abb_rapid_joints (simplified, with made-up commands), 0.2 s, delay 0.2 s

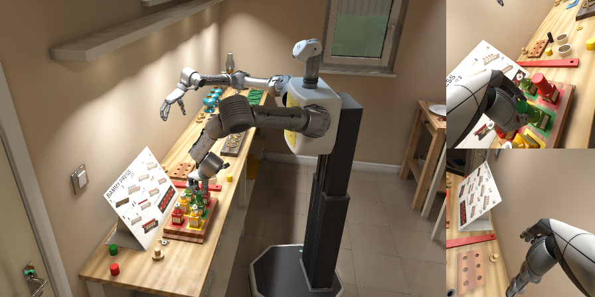R joints 48 68 -35 107 73 -68 16, 681 -333 1164, 0 0 -100, 88 48 0, 104, tips 9 -10 133, 25 112 135, 6 113 135, -11 113 131. L joints 104 54 -129 110 -138 10 -113, 548 160 995, 1 1 -100, -64 77 0, 23, tips 15 -29 134, 25 -69 135, 6 -69 135, -11 -46 60. Torso joints 851. Base. Camera 506 1441 1915, -4 -88 -48, -100 5 0
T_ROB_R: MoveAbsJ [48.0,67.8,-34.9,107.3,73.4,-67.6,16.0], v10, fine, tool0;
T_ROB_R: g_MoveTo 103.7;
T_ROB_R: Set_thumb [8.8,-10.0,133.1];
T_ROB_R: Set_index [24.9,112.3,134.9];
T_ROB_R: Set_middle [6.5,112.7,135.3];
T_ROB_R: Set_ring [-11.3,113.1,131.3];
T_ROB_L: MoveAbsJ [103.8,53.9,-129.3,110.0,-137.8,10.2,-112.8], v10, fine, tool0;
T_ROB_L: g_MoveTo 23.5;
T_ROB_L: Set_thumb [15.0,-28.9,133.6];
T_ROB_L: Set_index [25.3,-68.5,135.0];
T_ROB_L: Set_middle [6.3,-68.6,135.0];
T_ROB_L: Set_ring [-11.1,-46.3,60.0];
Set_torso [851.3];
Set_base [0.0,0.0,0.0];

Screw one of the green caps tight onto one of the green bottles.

T_ROB_R: MoveAbsJ [48.0,67.8,-35.0,107.4,73.4,-67.7,16.1], v10, fine, tool0;
T_ROB_R: Set_ring [-11.4,113.1,131.4];
T_ROB_L: MoveAbsJ [110.0,39.2,-143.5,94.6,-158.1,-33.2,-122.6], v400, fine, tool0;
T_ROB_L: g_MoveTo 8.7;
T_ROB_L: Set_thumb [15.0,-62.9,120.6];
T_ROB_L: Set_index [22.7,-50.1,128.4];
T_ROB_L: Set_middle [5.7,-51.4,127.1];
T_ROB_L: Set_ring [-11.0,-45.5,60.7];
Set_base [-0.1,0.1,0.0];
